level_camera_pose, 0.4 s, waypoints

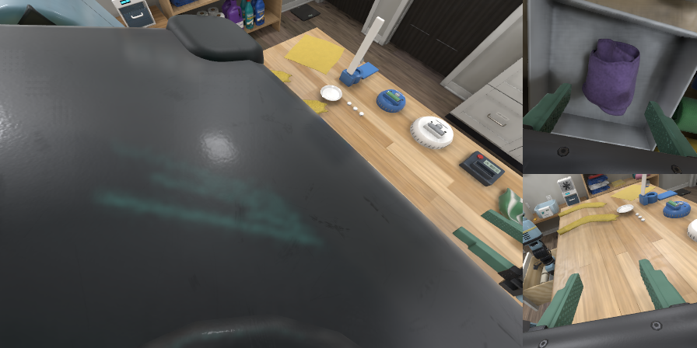R 405 352 51, -40 34 85, 91 2 42, 68. L -226 844 362, 0 100 1, -57 -1 82, 89. Base. Head 55 66. Camera 1368, 0 91 41, 100 0 0
R601588263460534585591502542068 L444711341500600501443499582089 B500500500 E500500

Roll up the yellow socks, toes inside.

L444701341501600501443500582089
